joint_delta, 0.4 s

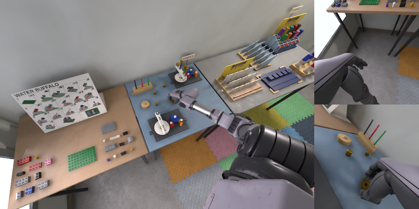R joints -11 38 84 35 -35 6, 415 -537 14, 4 -1 -100, 99 -13 4, 26, tips 15 27 124, 22 67 124, 5 68 124, -11 40 64, -27 38 58. L joints -62 26 133 20 -56 35, 77 287 51, -41 -34 -84, -86 -17 49, 96, tips 15 12 123, 26 -105 124, 5 -106 125, -16 -106 122, -40 -102 103. Torso joints 540. Base. Head -53 60. Camera 200 -53 856, 30 -40 -87, -80 -60 0

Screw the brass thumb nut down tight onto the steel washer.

R486510528486494530480t502520494i499488497m500490497r500500496l500500497 L499500501500500500500 B500500500
